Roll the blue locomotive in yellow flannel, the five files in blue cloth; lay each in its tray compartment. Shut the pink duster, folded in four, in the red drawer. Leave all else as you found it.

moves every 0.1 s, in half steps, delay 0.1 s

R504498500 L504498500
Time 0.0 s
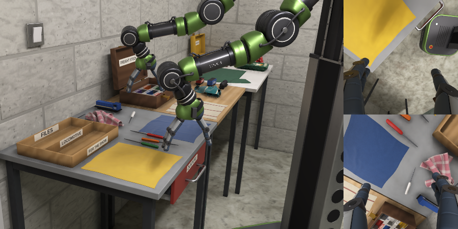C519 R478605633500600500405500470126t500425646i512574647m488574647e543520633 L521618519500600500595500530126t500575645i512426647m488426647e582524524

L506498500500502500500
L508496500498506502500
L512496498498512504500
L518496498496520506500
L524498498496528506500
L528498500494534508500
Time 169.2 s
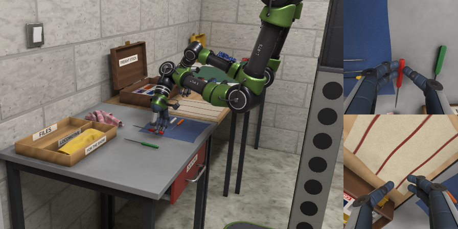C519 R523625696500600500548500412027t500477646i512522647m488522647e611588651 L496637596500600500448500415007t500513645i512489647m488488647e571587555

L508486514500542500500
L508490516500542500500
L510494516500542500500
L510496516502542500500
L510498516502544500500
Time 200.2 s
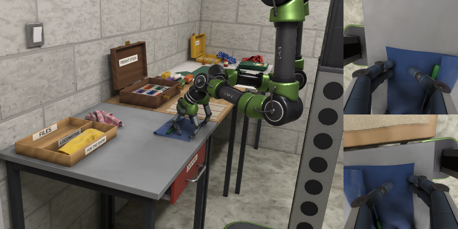C519 R539643640500600500593500462031t500476645i512523646m488523646e640589646 L524643602501600500407501536031t500524645i512477646m488477646e596589531

L502504498i500500501
R504504500t500499501 Lm500500501
Lt500501501
hold
Li500499500
Rt500499500 Lm500499500
hold
Rt500501500i500498500m500498500 Lt500500501i500501500m500501499
R502504500500500500500t500506499i500496499m500496499 Lt500494499i500505499m500505499
Rt500511497i500492498m500492498 Lt500489497i500509498m500510498
R502506498t500515495i500489497m500489497 Lt500485494i500512496m500513496
R502504498t500513495i500490497m500490497 L502504498500500500500t500487495i500511497m500511497
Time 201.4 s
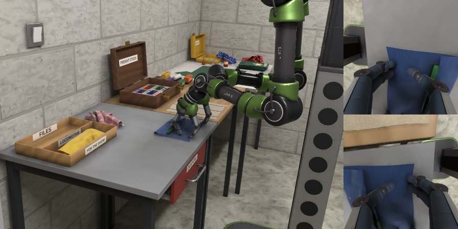C519 R539643640500600500593500462023t500480644i512520646m488520646e641589646 L524643602501600500407501536022t500520645i512480646m488481646e596589531

Rt500509497m500493498 L502502500t500493498
R502502500t500502500i500497500m500497500 Lt500510505i500493503m500492503
R502498500t500498503i500501502m500501502
R502498500i500500501m500501501 Li500490503
Rt500500501m500500501 L502502498t500507502i500493502m500494502
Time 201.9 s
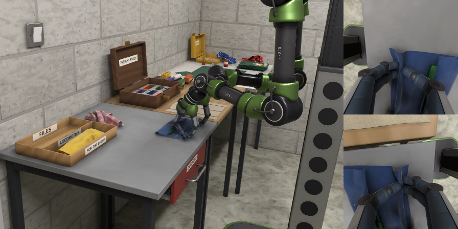C519 R539643640501600500593499462002t500491641i512511644m488510644e641589646 L524643602501600500407501536012t500515644i512485645m488485645e596589530

Rt500502500i500498500m500498500 Lt500506502m500496502
Lt500506502i500496502
Lm500497501
Rt500499501i500500501m500500501
Rt500498501i500501501m500501501 Lt500504501i500498501
Lt500500501i500502500m500501500
R500502500t500503499i500497500m500497500 Lt500495499i500504499m500505499
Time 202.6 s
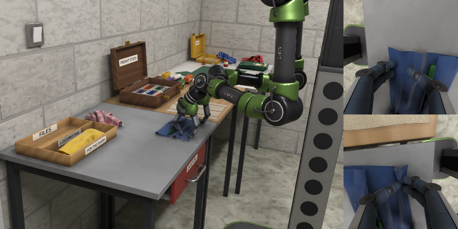C519 R540643640501600500593499462001t500491643i512510645m488509645e641589646 L524643602501600500407501536023t500520646i512480647m488480647e596589530

R500504500t500508496i500494498m500494498 Lt500489496i500509497m500509497
Rt500509496i500493498m500493498 Lt500484494i500512496m500512496
Rt500508497i500494498m500494498 Lt500489496i500508497m500508497
Lt500497500i500503500m500503500
L500502500t500503502i500499501m500499501
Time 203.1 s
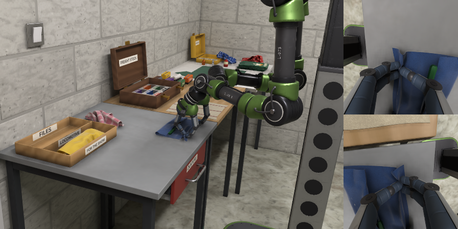C519 R539643640501600500593499462000t500495642i512507644m488506644e641589646 L524644602501600500407501536000t500506641i512491643m488491643e596589530

R502504498m500494498 L500504500t500504503i500498502m500498502
Ri500494498 Lt500504502
Lt500504502i500497502m500498502
hold
Rt500508497 Lt500504502m500497502
Lt500502502i500499502m500499502
Rm500494498 L502504498t500500502i500501502m500501502
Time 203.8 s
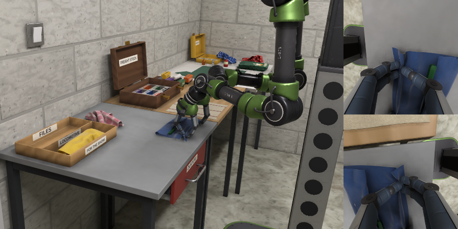C519 R539643640500600500593500462000t500495642i512506644m488506644e641589646 L524643602501600500407501536002t500510643i512490645m488491645e596589531

Rt500508496i500494498 Lt500499502m500502502
Rm500493498 Lt500498501i500503501m500503501
Lt500497501i500504501m500504501
R502504500 L502506498t500496500i500504500m500505500
L502504498t500496500i500504500m500505500
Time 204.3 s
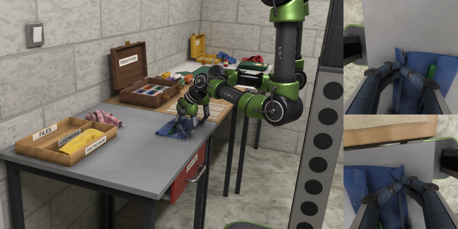C519 R539643640500600500593500462000t500495643i512506644m488506644e641589646 L524643602501600500407501536000t500507645i512494647m488494647e596589531

Lt500499500i500505500m500505500
Rt500509496i500493497 Li500503499m500502499
Lt500493497i500505498m500506497
Lt500487494i500509495m500510495
L502504498t500483492i500512494m500514494
Lt500483492
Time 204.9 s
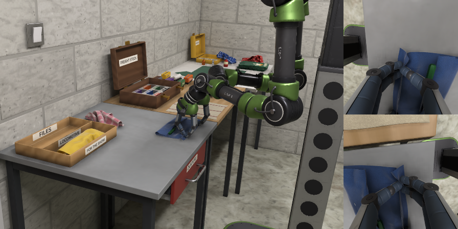C519 R539643640500600500593500462000t500495643i512506644m488506644e641589646 L524643602501600500407501536000t500507646i512496647m488496647e596589530

Lm500513494
hold
L500506500
hold
hold
L502504498
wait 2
R502496500500502500500 L500498500500496500500
R500488498500504500500 L498490502500494502500
R496478500500504500500 L496480504
R494470502500502498500m500493497 L494472504498498500500
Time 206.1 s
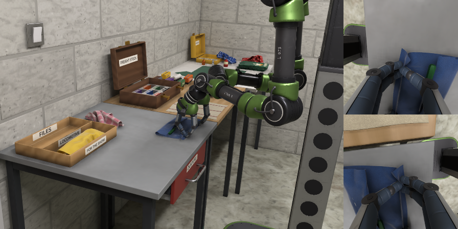C519 R540643639501600500592499461000t500495643i512506644m488506645e641589646 L524642602501600500406501534000t500506646i512496647m488496647e596589531

R490466504498502496500 L492468504498500496500
R488466504498500494500 L488466504496500494500
R484468506498500494500 L482466506496500492500
R480470508498500492500 L478468508496500492500
R474472510496500490500 L476472510496500490500
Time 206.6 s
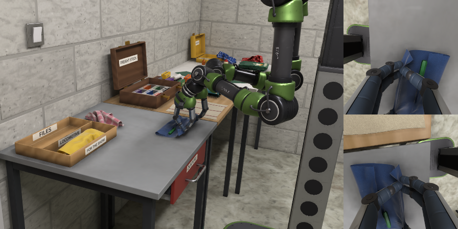C519 R537636640503600499592496460000t500495643i512506644m488506645e636589646 L521636603503600498406504534000t500506646i512496647m488496647e593589534

R472474512496500490500 L472474510496500488500
R468478512494500488500 L468478512496500488500
R468484514496500488500 L466484515496500488500
R466490515496500488500 L466490515496500488500
R464494515496500490500 L464496515496500488500
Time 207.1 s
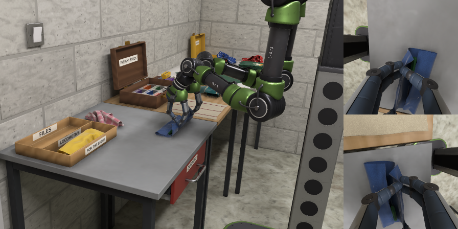C519 R531631643512599495591487461000t500495643i512506644m488506645e625590644 L515630606512599496407513533000t500506646i512496647m488496647e585590543

R462498515494500490500 L464498515496500488500
R462500517494500488500 L462498515496500490500
R462500517494500488500 L462498515496500490500
R464500517496500488500 L462500515496500488500
R466502515496500488500 L464502515496500488500
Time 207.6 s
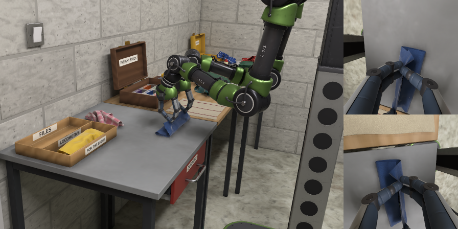C519 R522631646521597491589478461000t500495643i512506644m488506645e612588644 L507630609521598492408522533000t500506646i512496647m488496647e575589552

R466506515496500488500 L466506515496500488500
R466510513494500488500 L468512514496500488500
R468516512494500488500 L468516512496500488500
R470518512494500488500 L470518512496500488500
R474520512496500490500 L472518510496500488500
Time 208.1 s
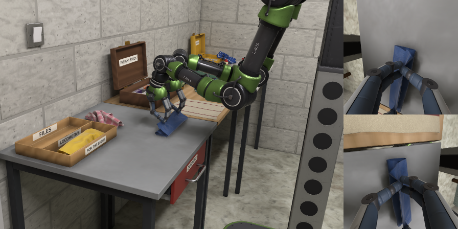C519 R515632649530595487587467462000t500495643i512506644m488506645e599585646 L499632612530595489411532532000t500506646i512496647m488496647e565586559

R476518510496500492500 L476518508496500490500
R480516508496500492500 L480516508496500492500
R482514506496500492500 L482516508498500492500
R486514506 L486514506498500494500
R490510504498500496500 L490510504
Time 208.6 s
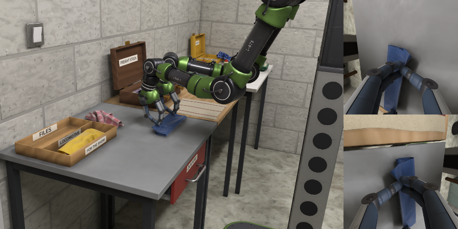C519 R509637651537591484584459464000t500495643i512506644m488506645e590582647 L494636614538591486414541531000t500506646i512496647m488496647e557582564

hold
hold
L502498498500500500500
hold
L500498500
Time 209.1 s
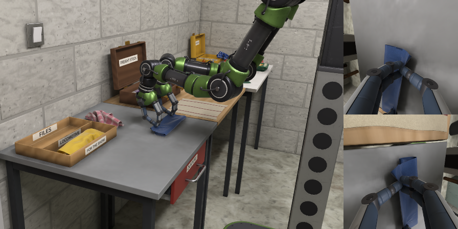C519 R508638652539591483583457464000t500495643i512506644m488506645e587581648 L492638615540591486415542531000t500506646i512496647m488496647e555581566

R498500502500502498500 L496500502500498498500
R494502504 L492502504498498496500
R490502504498502496500 L490502504498498494500
R490502504498500496500 L490502504498500494500
R490502504498500496500 L490500504498500494500
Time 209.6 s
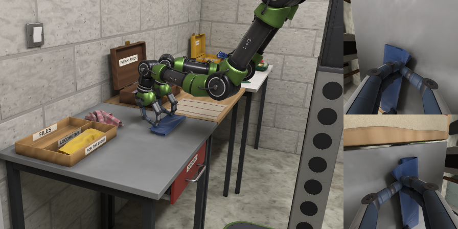C519 R507639652540590482582456464000t500495643i512506644m488506645e585580648 L491638615542590485415544530000t500506646i512496647m488496647e552580567

R492502504498500496500 L492502502
R492502502498500494500 L492502502498500496500
R492500502498500494500 L492502504498500496500
R494502502498500494500 L494502504498500494500
R494502502498500496500 L494502502
